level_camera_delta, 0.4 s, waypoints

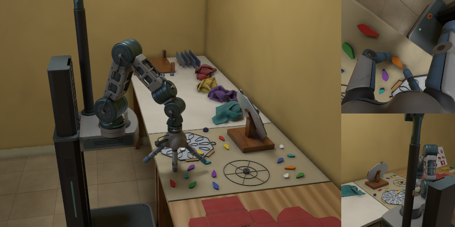R 17 854 1343, 0 100 0, 1 0 100, 49, tips 0 -34 158, 124 0 138, 0 34 157, -124 0 138. Base. Camera 884, 0 42 91, 100 0 0

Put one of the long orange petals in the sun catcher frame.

R503508500500500500490t500505500i499500500m500495500r500500499 B500500500
